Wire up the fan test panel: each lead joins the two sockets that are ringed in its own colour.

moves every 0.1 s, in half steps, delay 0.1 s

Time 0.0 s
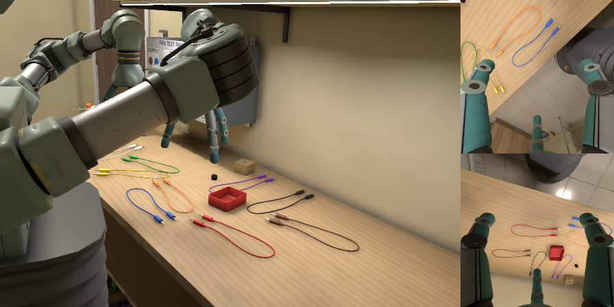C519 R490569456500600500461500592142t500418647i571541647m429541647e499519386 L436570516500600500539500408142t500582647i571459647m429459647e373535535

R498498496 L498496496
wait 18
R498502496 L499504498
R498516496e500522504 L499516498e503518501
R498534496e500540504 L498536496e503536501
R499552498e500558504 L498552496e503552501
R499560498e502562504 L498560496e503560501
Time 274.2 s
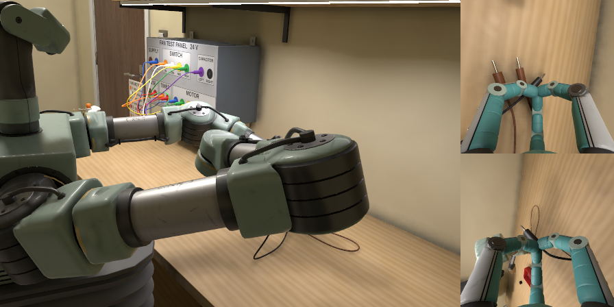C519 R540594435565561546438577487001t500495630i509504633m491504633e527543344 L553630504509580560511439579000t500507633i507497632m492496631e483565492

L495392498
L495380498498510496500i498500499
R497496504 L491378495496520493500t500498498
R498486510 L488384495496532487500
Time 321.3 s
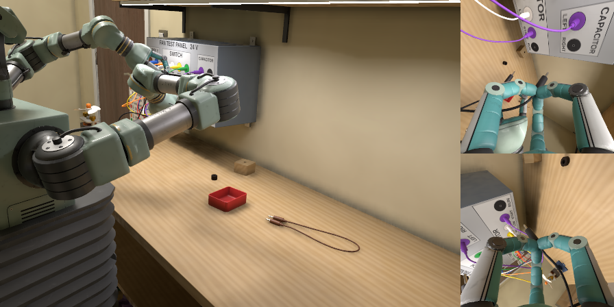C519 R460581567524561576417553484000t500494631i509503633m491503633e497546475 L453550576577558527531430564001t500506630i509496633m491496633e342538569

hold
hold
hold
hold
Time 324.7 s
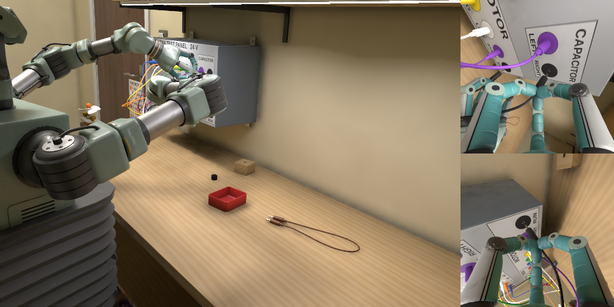C519 R477582591541547578425566500000t500494631i509503633m491503633e489546484 L475548595580548535521423560001t500506630i509496633m491496633e361541569

R505496506 L514500502
R504500507 L513500503
R501500506 L512498505
R501500506
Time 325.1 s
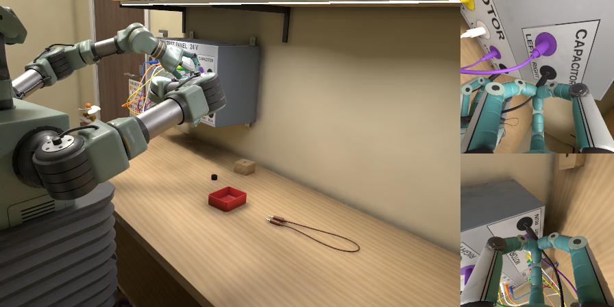C519 R478583592541546578425566500000t500494631i509503633m491503633e488545485 L478548596580548535521423560001t500506630i509496633m491496633e364542568

R504498503
R507496501
R509496500
R508496498
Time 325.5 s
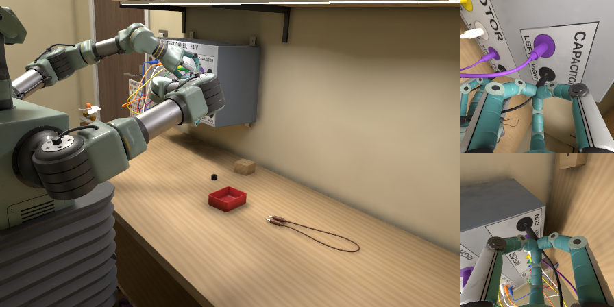C519 R479583593541546578425566500000t500494631i509503633m491503633e488546485 L478548597580548535521423560001t500506630i509496633m491496633e365542568

hold
hold
hold
hold
R510496502 L505498502
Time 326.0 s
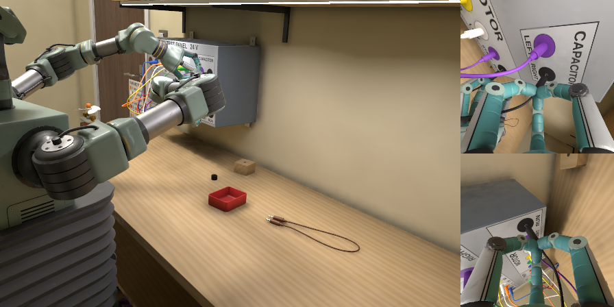C519 R479583593541546579425566500000t500494631i509503633m491503633e488546485 L478548597580548535521423560001t500506630i509496633m491496633e365542568

R516496505 L509498509
R522498509 L515500513
R529500513 L517500516
R527500514 L519500515
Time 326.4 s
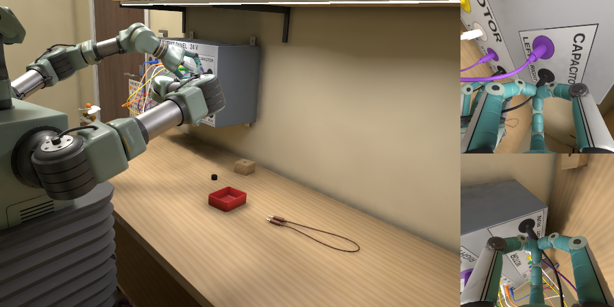C519 R480582594541546579425566500000t500494631i508503633m491503633e488547485 L479548598580549535521423560001t500506630i509496633m491496633e366542568

R529500514 L520498517
R532500515 L522502518
R535502516 L521502516
hold
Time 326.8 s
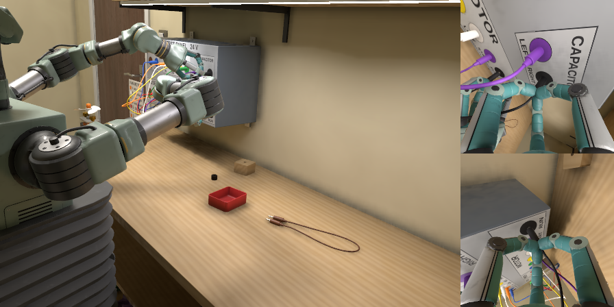C519 R481582595540546579425566499001t500495630i509505633m491505633e488548486 L480547599580549534521423560001t500505629i509494632m491495633e369543567

L517504516
hold
L516504514
hold
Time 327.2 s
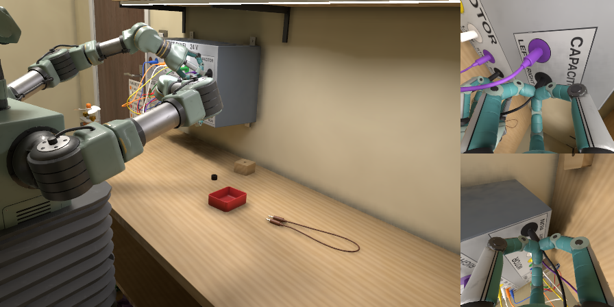C519 R482582596540547579425566499001t500496629i509506633m491505633e488549486 L481547599580549534521423560002t500504628i509493632m491493632e370543567

hold
hold
R513500503t500506497m516491488 L509504509
R507500496t500503498i488492490m513493490 L504504504t500499500i489508492m512508492
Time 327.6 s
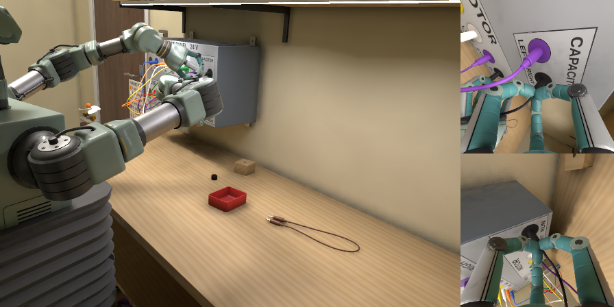C519 R483582596541546579425566500001t500496629i509506633m491505633e488549486 L481547599580549534521423560002t500504628i509493632m491493632e370543567

R504500496t500494501i497497496m503498496 L501504502t500507503i498503497m503503497
R502500495t500486504i506503499m494503499 Lt500514505i506498500m494498500
Rt500485504i509505500m492505500 L501502502t500515505i508496501m492496501
Ri510506501m491506501 Lt500515505i509495502m491495502
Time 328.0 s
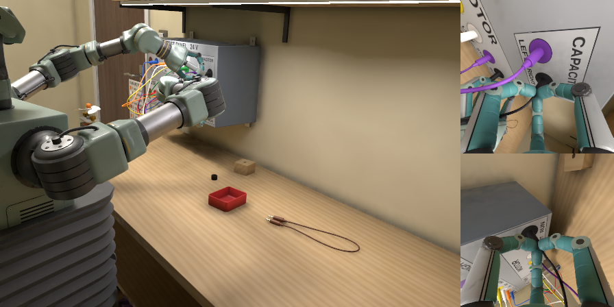C519 R483583596541546579425566500010t500487631i511506631m488506632e489549486 L481548600580548535521423560009t500512630i511494631m488494631e369543567

R495492489t500496500i505503501m495504501 L492494493t500506501i505497501
R488488481m498501500 L482486487t500501500i501499501m498499501
R477486471 L471484478
R466490463m501500500 L464488473t500499500m501500500
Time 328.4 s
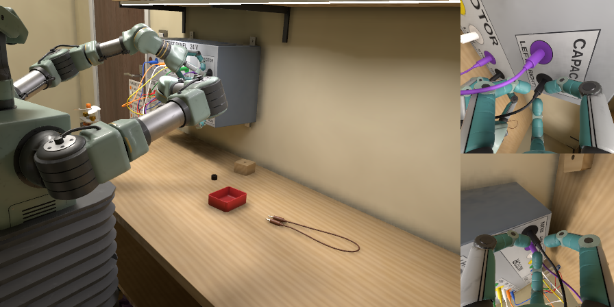C519 R483582594541546579425566500025t500480633i518510633m482510633e489548485 L480548599580548535521423560026t500521633i518490633m482490633e367542568

R448490450e497472490 L453490463
R432488435e495462489 L438492452
R415486419e489452487 L422488441
R406484410e479438488 L408486432
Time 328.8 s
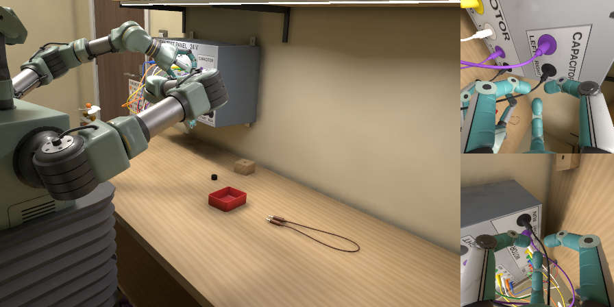C519 R474581586541546579425566500025t500480632i518510633m483510633e489543483 L472546594580548535520423560025t500520633i517490633m482490633e359541569

R408482400e470426484 L403486425
R416478394e471424478 L402486424
R442472383497498499500e493432459 L403486425
R474464379495492498500e520444437 L406486428
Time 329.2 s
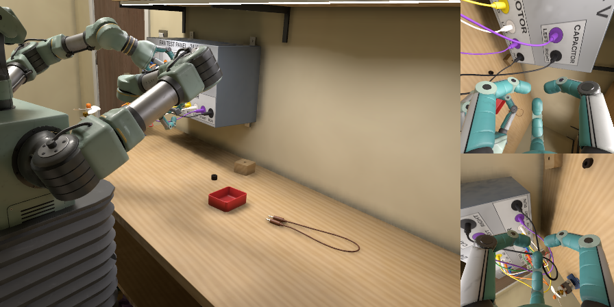C519 R458578570541546579425567500024t500480632i518510633m483510633e485531480 L455544582580548535520422560024t500520633i517490633m482490633e344539570

R517458382492484497500e558462405 L420490437
R552454389491478495500e586482375 L436490447
R582456404488472493500e602504354 L454492460
R596460415487468491500e601524343 L468494471
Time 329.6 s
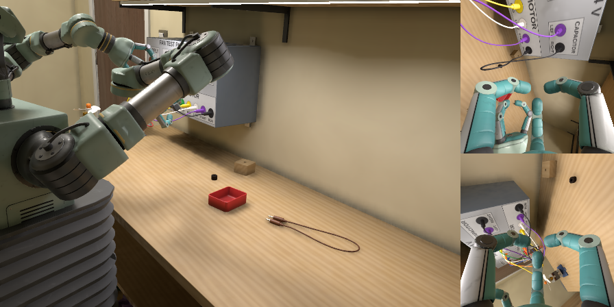C519 R461571551535548580427568491024t500480632i518510633m483510633e491522466 L441543572580548535520422560024t500520633i517490633m482490633e331537568

R601466424486464489500e593538340 L481496485
R599476429486462489500e582556346 L491496491
R598486432486460489500
R590496438488462488500
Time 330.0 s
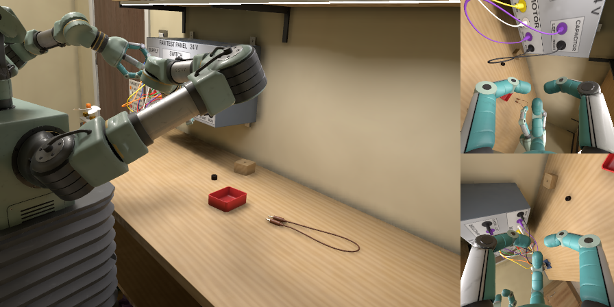C519 R477567538521553582436571470024t500480632i518510633m483510633e507527439 L438542569580548535520423560024t500520633i517490633m482490633e327537568

R563498456492472493500
hold
hold
R498498501499500498500
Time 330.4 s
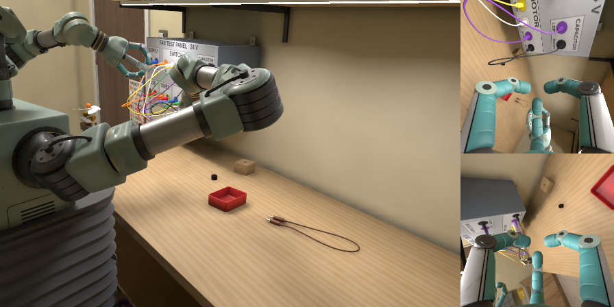C519 R487567531511557582444571458024t500480632i518510633m483510633e514535421 L438542569580548535521423560024t500520633i517490633m482490633e327537568

hold
R499498498
hold
R504500494499498498500
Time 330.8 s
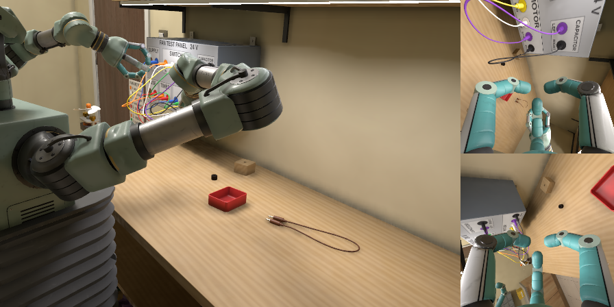C519 R487567531511557582444571458024t500480632i518510633m483510633e514535421 L438542569580548535521423560024t500520633i517490633m482490633e327537568

R527506478496486496500
R555514462491474491500
R574524448489464487500
R579530443489458487500
